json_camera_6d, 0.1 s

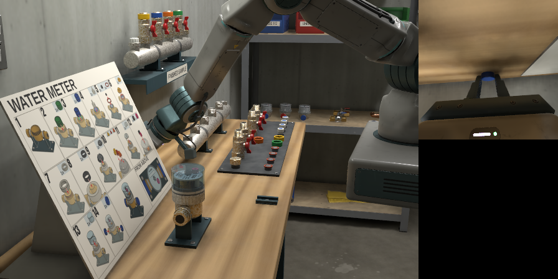R -199 62 1221, -68 64 35, -23 27 -94, 30. Camera 401, -1 -96 -27
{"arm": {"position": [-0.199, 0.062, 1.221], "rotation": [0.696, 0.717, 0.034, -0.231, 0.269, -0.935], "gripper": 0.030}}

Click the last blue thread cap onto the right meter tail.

{"arm": {"position": [-0.190, 0.045, 1.215], "rotation": [0.704, 0.709, 0.034, -0.231, 0.274, -0.933], "gripper": 0.013}}
